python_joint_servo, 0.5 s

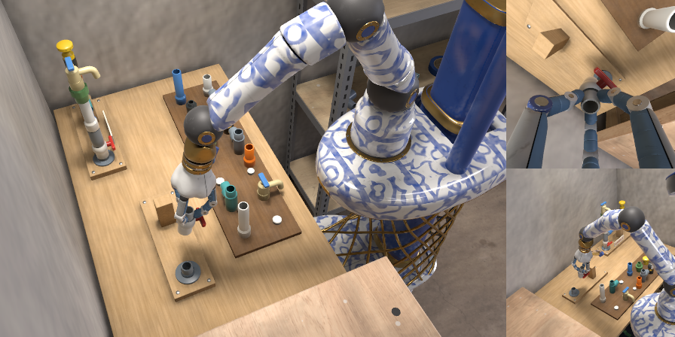R joints -22 29 -24 105 20 36 -117, 568 30 183, 24 1 -97, -25 97 -5, 20, tips 0 -19 146, 16 9 146, -14 8 146. Torso joints 554. Base. Camera 681 648 1091, -25 -58 -78, -91 40 0
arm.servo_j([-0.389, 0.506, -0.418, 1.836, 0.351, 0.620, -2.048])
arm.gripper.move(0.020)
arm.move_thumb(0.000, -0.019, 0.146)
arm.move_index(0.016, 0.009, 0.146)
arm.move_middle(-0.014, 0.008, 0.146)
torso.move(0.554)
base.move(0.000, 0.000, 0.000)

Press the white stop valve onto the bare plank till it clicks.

arm.servo_j([-0.377, 0.854, -0.372, 1.293, 0.334, 1.061, -1.865])
arm.gripper.move(0.005)
arm.move_thumb(0.000, -0.006, 0.140)
arm.move_index(0.000, 0.000, 0.137)
arm.move_middle(0.001, -0.001, 0.137)
